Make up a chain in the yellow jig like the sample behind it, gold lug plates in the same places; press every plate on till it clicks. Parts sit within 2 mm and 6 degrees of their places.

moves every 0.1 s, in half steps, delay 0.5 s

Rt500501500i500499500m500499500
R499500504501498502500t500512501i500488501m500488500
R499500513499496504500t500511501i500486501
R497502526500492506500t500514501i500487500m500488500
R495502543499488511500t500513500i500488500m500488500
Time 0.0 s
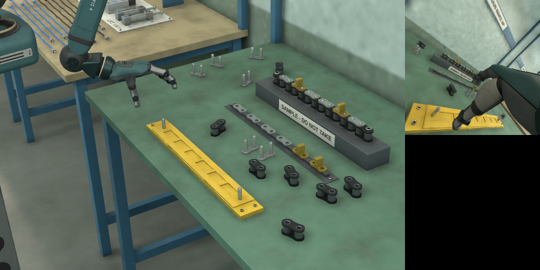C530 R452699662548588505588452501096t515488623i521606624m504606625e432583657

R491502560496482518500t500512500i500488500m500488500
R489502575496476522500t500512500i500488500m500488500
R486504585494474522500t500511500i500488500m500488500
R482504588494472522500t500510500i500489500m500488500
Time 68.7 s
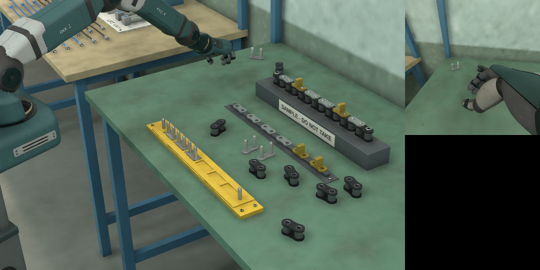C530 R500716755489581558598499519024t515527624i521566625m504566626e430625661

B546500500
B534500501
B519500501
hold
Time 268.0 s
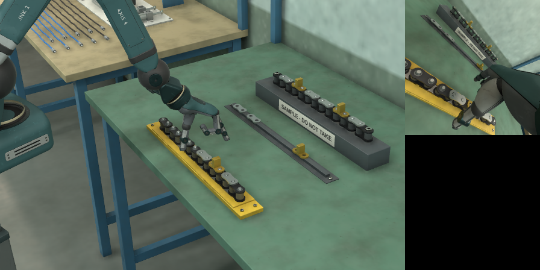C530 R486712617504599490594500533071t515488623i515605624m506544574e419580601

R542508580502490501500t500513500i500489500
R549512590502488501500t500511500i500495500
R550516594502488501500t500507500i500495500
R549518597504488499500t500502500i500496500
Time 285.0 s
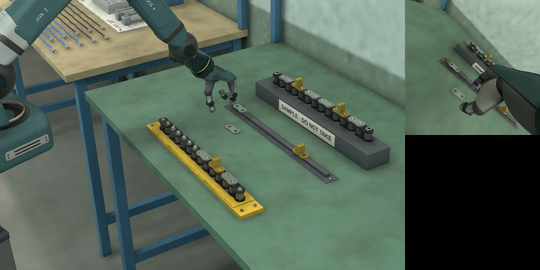C530 R498712666500600500588500548033t515515625i514581627m506544574e425591622

hold
R504508501t500510502i500495502
R509520504t500511502i500489502
R517542508498498501500t500513500i500489501
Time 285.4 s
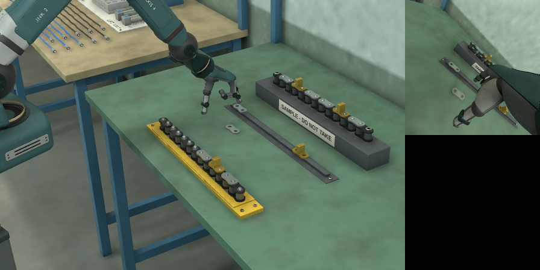C530 R498712666500600500588500548071t515489623i515605624m506544574e425591622

R524558512t500510497i500488497
R526566514498498499500t500509492i500490491
R526564512499496498500t500511485i500486483
R521548509499498498500t501510485i501489485
R514530505499498498500t501511489i501490491
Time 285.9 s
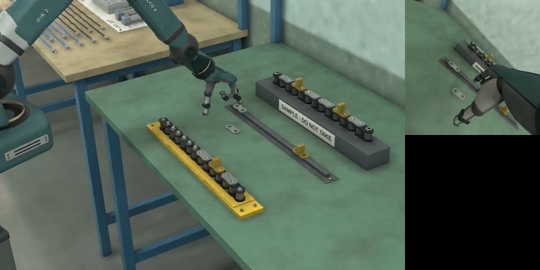C530 R498713666500600500588500548062t515496625i515600625m506544574e426593622

R507514502t500502497i500501501
Rt500504498i500499499m500500498
Rt500501499i500499499m501500500
Rt500503499i501495498m500500499
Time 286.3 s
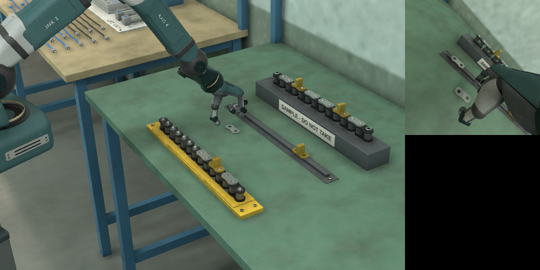C530 R504726669500600498587501550038t515510617i515582616m506544574e433603626

Rt500504499i501495499m500500497
hold
Rt500499500i500500501m500500502
Rt501500500i500498500m500500502
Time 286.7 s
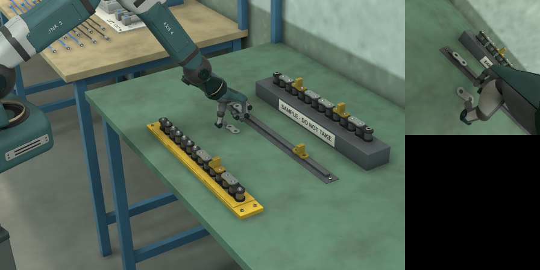C530 R506730669501600498586500550028t516518607i516576609m506544574e435607627

Rt500498500i500500501m500500503
R500508500t500502500i500497499m500500499
R500516500i500501500m500500501
R500522500
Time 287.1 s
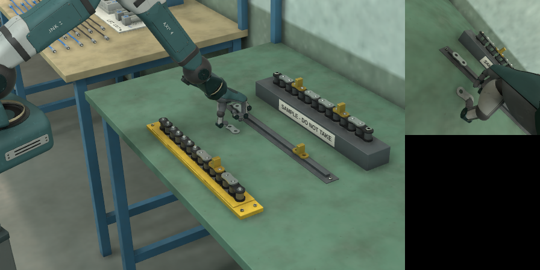C530 R506730669501600498586500550020t516522606i517570607m506544571e435607627

R500520500
R499516498
R500512500
R500506500
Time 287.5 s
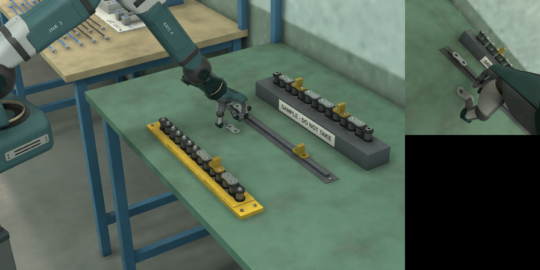C530 R505731669501600498586500550020t516522606i517569607m506544573e436608628

hold
Rt501504500i500495500
hold
Rt501504500
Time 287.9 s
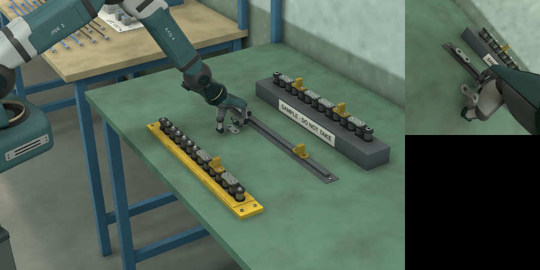C530 R505735669501600498586500550019t516523606i517571607m506544574e436611628

Ri501495500
Rt500502500
Rt500502500i500495500
Rt500500501i499500500
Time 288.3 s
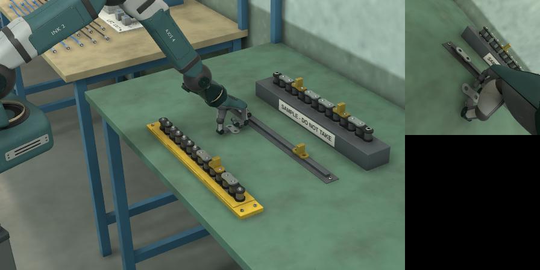C530 R505736669501600498586500550018t516524606i517570607m506544574e437611628

Rt500501499i500498499m500500499
Rt500502498i500497498m500500497
Rt500502499
Rt501503499i501496499m500500497
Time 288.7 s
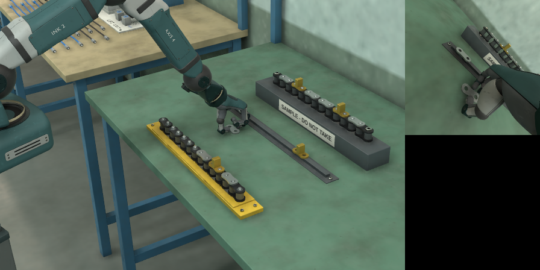C530 R505736669501600498586500550011t517528606i518564608m506544574e437611628

Rt500503499m500500497
Rm500500497
R500500500i501495498m500500497
R500492500t500503498m500500497
R499480498m500500497
R491466488m500500497
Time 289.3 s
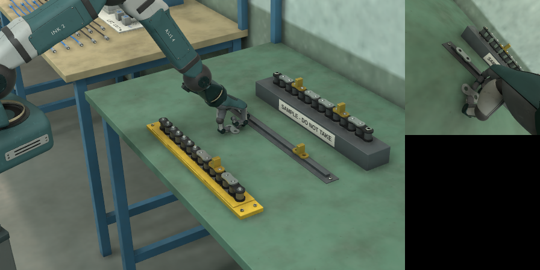C530 R505735669501600498586500550010t518529606i518564608m506544571e437611628

R481458474498500499500
R465458454m500501498
R449464435495500497500
R440466423495500497500
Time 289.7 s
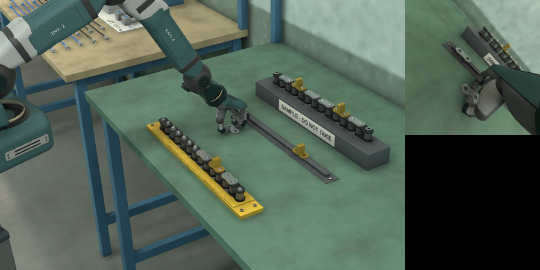C530 R505735669501600498586500550010t518529607i518563608m506544567e436611628

R438464417493500498500
R438464417493500498500
R438468417493500498500
R441478421493502498500
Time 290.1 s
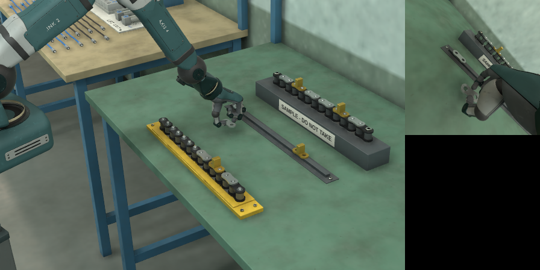C530 R501727664502600497586500550010t518529607i518564608m506544564e433602625

R448488429494502500500
R460498445496502499500
R473506460496502499500
R486512479
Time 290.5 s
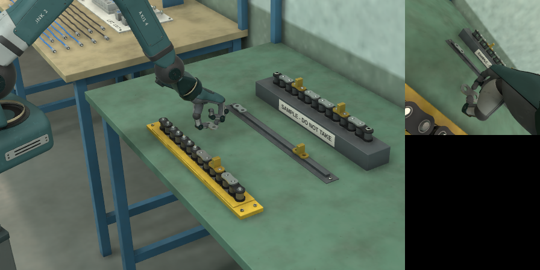C530 R487719646505600493586499550010t518529607i518564608m506545564e424587615

R495512491
R501510498
R502506499
hold
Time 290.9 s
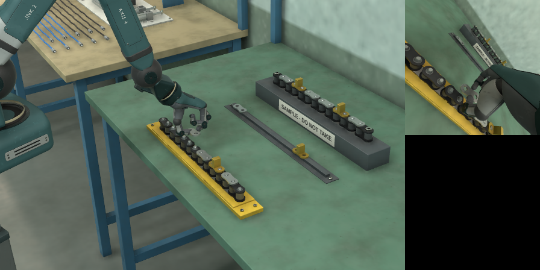C530 R477717633507599489587500549010t518529607i518564608m506545564e420582610

R500502500
hold
hold
hold
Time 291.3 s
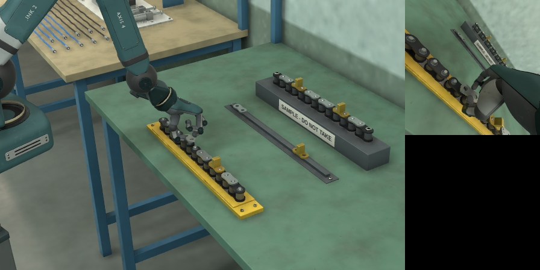C530 R476719631506599489587500549010t518529607i518564608m506545564e421583610

R503506497
R507510496
R508512498
R506510500
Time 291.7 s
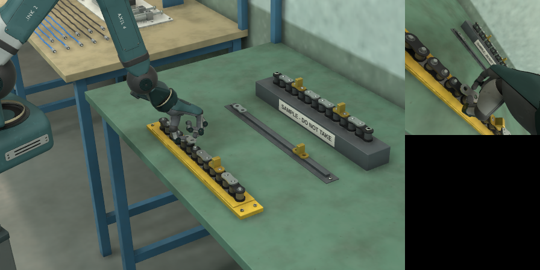C530 R476720631506599489587500549010t518529607i518564608m506545564e422584610

R504508499
R501506498
R501506498500500500500
R502506499
R500504500
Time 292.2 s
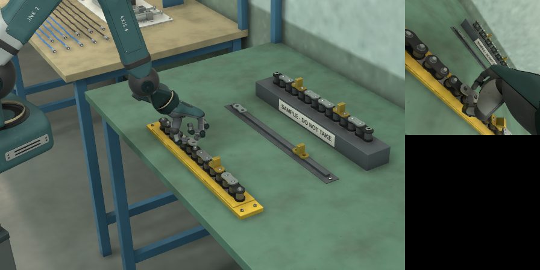C530 R477721631506599488587500549010t518529607i518564608m506545564e424585610

hold
hold
R500502500
R499504498i500496498m500500499
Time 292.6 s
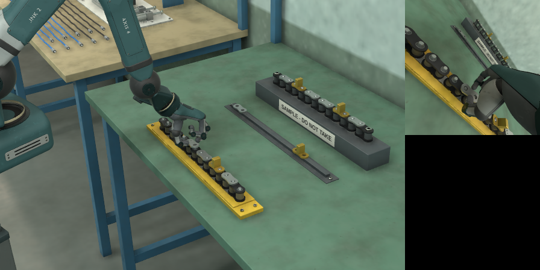C530 R478723630506599488587500549010t518529607i518564608m506545564e425587611

R499502498t500501500i500498500m500500499
Rt500499500i500501500m500500501
R500498500t500496501i500503500m500500501
R500496500t500494500i500506500
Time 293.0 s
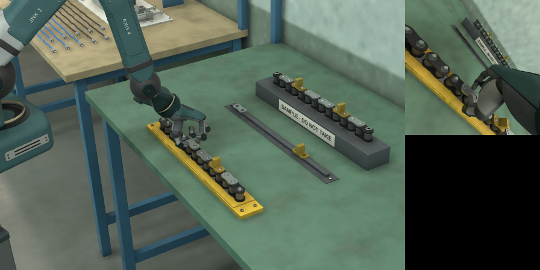C530 R478723630506599488587500549010t518529607i518564608m506545564e425587611

R500488500502502499500t499495500i499507499m500499505
R502478499502506501500m500499507
R501460498505510503500i499502500m500499507
R501448498507512504500m500500505
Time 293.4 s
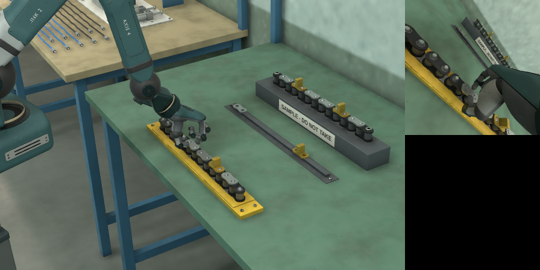C530 R478724630506599488587500549012t518528607i518565608m506545564e425587611

R500454500507512504500m500500504
R500470500505508503500
R500486500502504501500
hold
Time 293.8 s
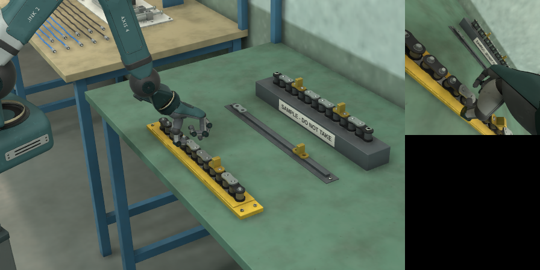C530 R478720630505599489589500546020t517523607i517571607m506544569e424585610

hold
hold
hold
hold
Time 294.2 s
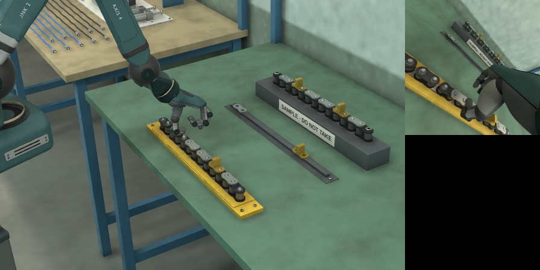C530 R478712630503600494592500540020t517523607i517571608m506543574e417579607

Rt500500501i500501502
Rt500495508i498508510
Rt502483516i498521516
Rt499472515i499527513
Rt500472508i500521506
Rt498482500i501510500
Rt498492499i501505499
Rt498497499
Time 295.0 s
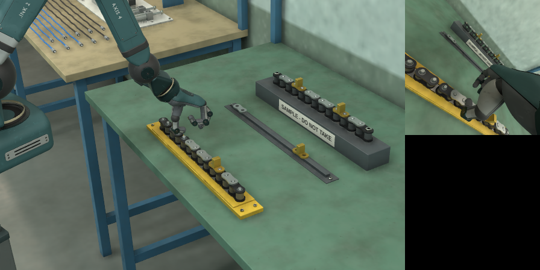C530 R478712630502600494592500540026t517520612i515577615m506544574e417579607

hold
Rt500502501i500499501
R508500500t500517501i500488501
R518500499
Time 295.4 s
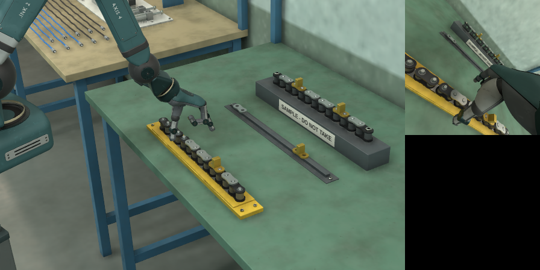C530 R478712630502600494592500540068t517490623i515601625m506544574e417579607

R539502498498500499500i500487500
R562504500t500511500i500487500
R587506499498500499500t500514500i500487500
R603508499495500497500t500514500i500487500
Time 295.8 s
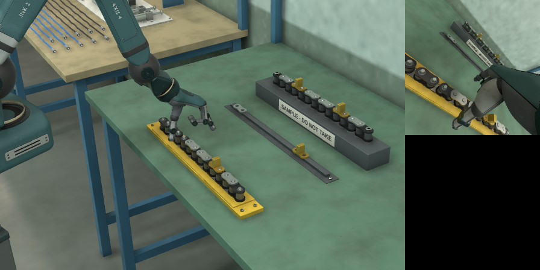C530 R478712630502600494592500540071t515488623i516604624m506544574e417579607

R613508498495500497500t500511500i500488500
R617506497495500497500t500501500i499496500
R617506497495498497500t500502500i500497500m500500499
R617508497495498495500t500502500i500496500m500500501
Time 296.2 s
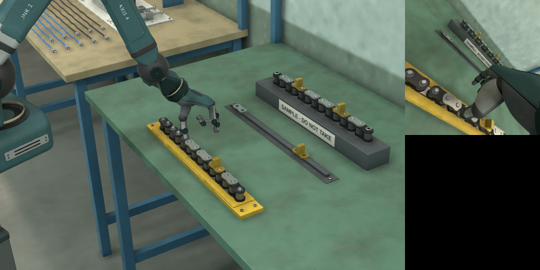C530 R487713630503600492592500540041t515509624i516585625m506544574e422583607

R617508497495498495500t500504500i500496500m500500501
R617508497495498495500t500501500i500499500
R607510498t500505499i500496499m500500499
R591516498497498495500t500501500i500499500m500500499
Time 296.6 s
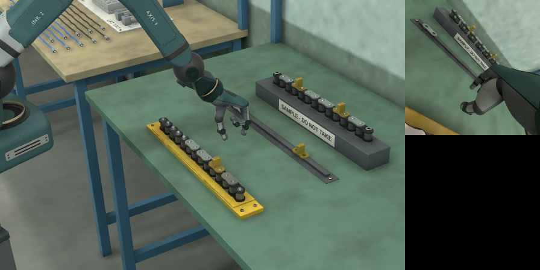C530 R511714630504599489592501540024t515519624i515573625m506544574e433593607

R566516499t500504499i500496499m500500499
R541516499t500506499i500494499m500500497
R523510500499498498500t500501500i500499500m500500501
Rt500504500i500497500m500500499
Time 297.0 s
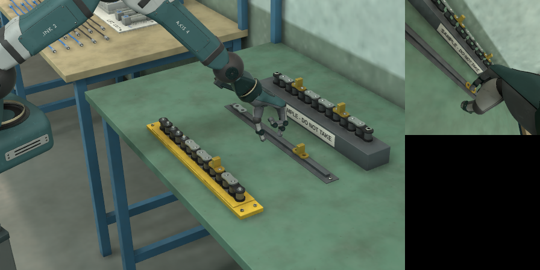C530 R532716629505599485591501541020t515522624i515570625m506543575e440604607

Rt500497501i500504501m500500502
hold
hold
R501508502t500498500
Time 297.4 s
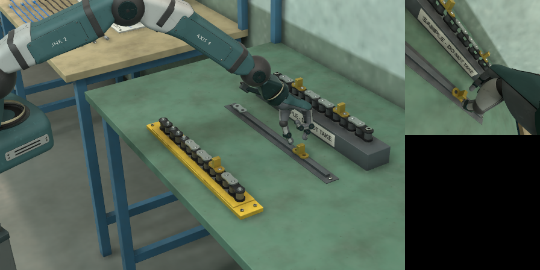C530 R547719629507598484591501542014t515526624i516566624m506543573e447617607

R501518504499498498500t500502500i499500500
R501526504498496499500t500506500i500496500
R501528504498496499500t500505500i500496500
R501520502t500505500i500495500
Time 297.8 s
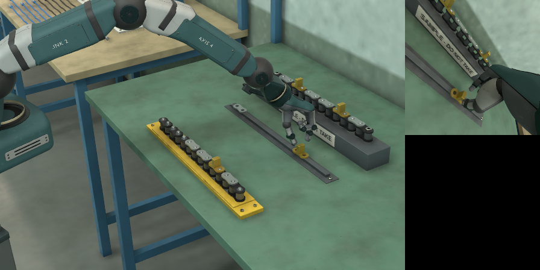C530 R548720629508598483590500543014t515526624i516568625m506543574e447618607

Rt500504500i500495500
Rt500499500i500495500
Rt500501500i500499500
Rt500505498i500496498m500500499
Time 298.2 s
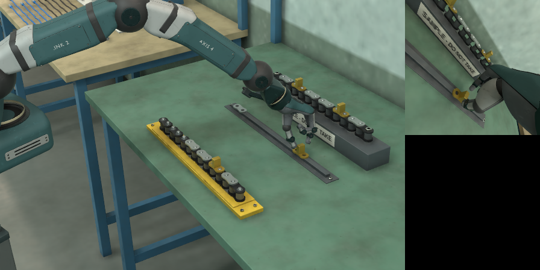C530 R548723630508598483590500544014t515527624i515568625m506543574e448621608

Rt501510498i501493498m500500497
R500498500
R500494500i501493498m500500497
R500484500t500507498m500500497
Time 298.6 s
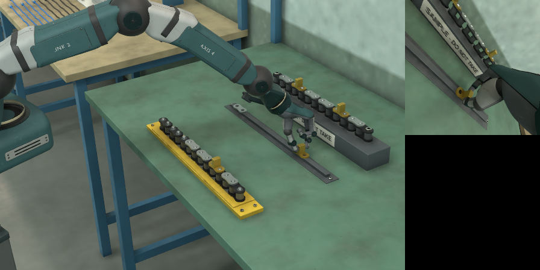C530 R548725630509598482589500545009t515530625i515563626m506543574e449622608

R500470500m500500497
R500472500m500500497
R501484502
Rm500500497
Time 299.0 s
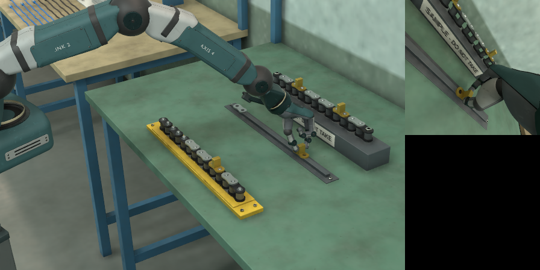C530 R548725630509598482590500545006t516532624i515563625m507543571e449622608

R500498500
Rm500500497
hold
R494498502
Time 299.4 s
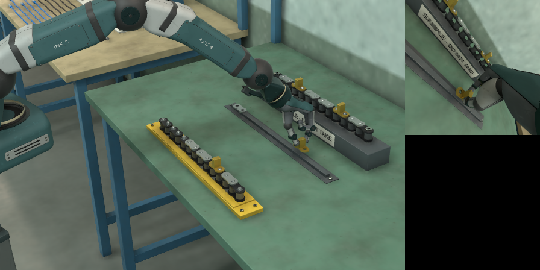C530 R548721630509598482590500545006t515532624i515562625m507544568e448619608

R485496504m500501498
R466492505502500501500
R446488508503502503500
R423486513505502503500
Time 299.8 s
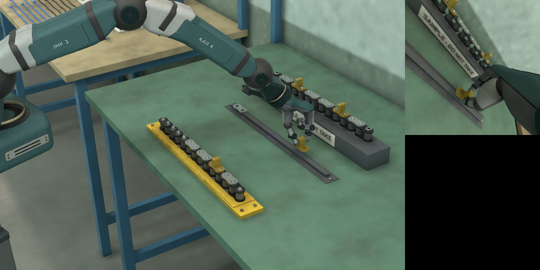C530 R548720630509598482589500545007t515532624i515562625m507544565e448619608

R405484517507504502500
R395484518507504504500
R391484519508504506500
R391484519508502506500
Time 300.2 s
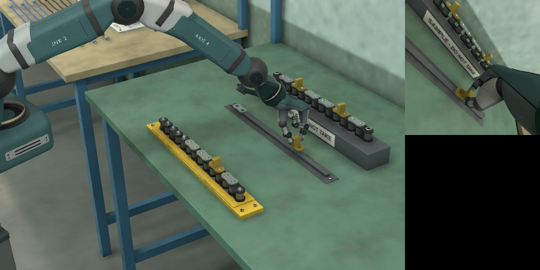C530 R542719631508598484590500544007t515532624i515562625m507545563e445613608

R392484521507502504500
R390484522507502504500
R390484522508500506500
R389484520506500507500
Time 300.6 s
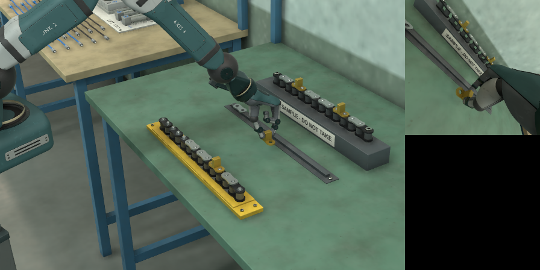C530 R521716635506599489591499542007t515532624i515562625m507545563e436598610

R390484522508500506500
R396486520507498504500
R404490520505498505500
R422498517505498505500
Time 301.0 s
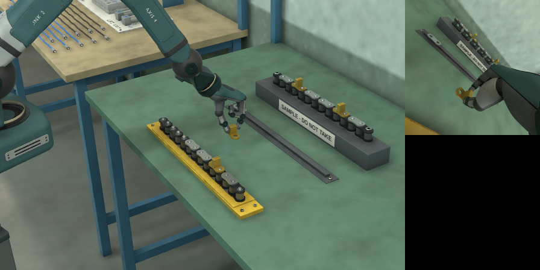C530 R498712639504600494591499541007t515532624i515562625m507545563e425587611

R443506513
R467510509503498503500
R485512506
R495510503
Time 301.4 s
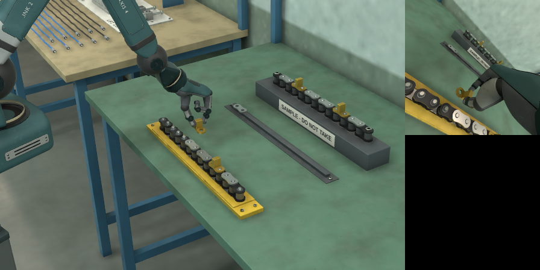C530 R477710642501600499591499542007t515532624i515562625m507545563e415579611

R501506502
R500504500
R500502500
hold
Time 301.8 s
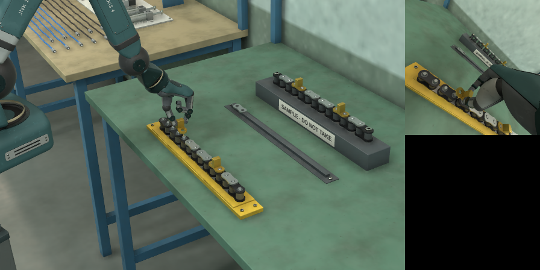C530 R469711644500600501591500543007t515532624i515562625m507545563e413578613

R500500500500500500500
hold
hold
R500500500
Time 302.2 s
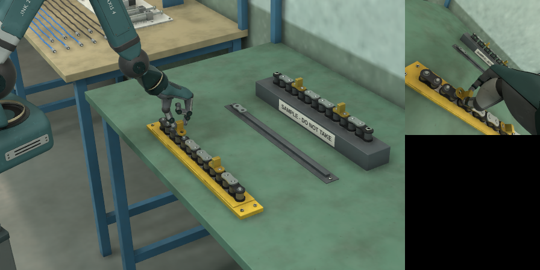C530 R469712644499600501591500543007t515532624i515562625m507545563e413579613

R504506501498498501500
R506512500495496503500
R506514500
R506510500
R502506501
R501506502
R499506502
